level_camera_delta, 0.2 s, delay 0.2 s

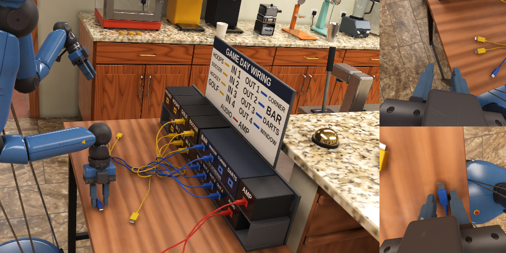R -175 843 1084, 8 98 -19, -92 0 -39, 28. L -344 671 1732, 59 81 -8, -10 -2 -99, 34. Base. Camera 1662, 6 44 89, 99 -14 0

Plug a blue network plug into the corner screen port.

R500503500500500500472 L500500500 B500500500
